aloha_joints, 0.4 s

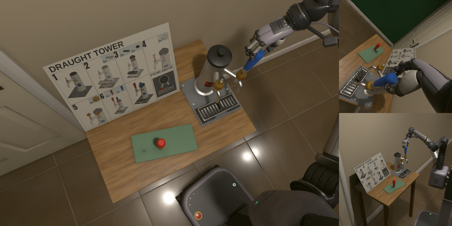R joints 132 49 83 68 -48 -94 -36, 484 -189 1144, 0 -1 -100, 39 92 -1, 27, tips 12 18 104, 20 58 105, 5 59 105, -9 34 55. Torso joints 648. Base. Camera 371 255 1668, 21 -24 -95, -60 -80 7
[2.301, 0.850, 1.454, 1.191, -0.831, -1.649, -0.624, 0.34, 0.012, 0.018, 0.104, 0.020, 0.058, 0.105, 0.005, 0.059, 0.105, -0.009, 0.034, 0.055, 0.648, 0.000, 0.000, 0.000]

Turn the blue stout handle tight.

[2.585, 0.905, 1.216, 1.585, -1.276, -1.468, 0.519, 0.13, 0.015, 0.034, 0.101, 0.019, 0.050, 0.103, 0.005, 0.053, 0.103, -0.009, 0.034, 0.051, 0.647, 0.000, 0.000, 0.000]
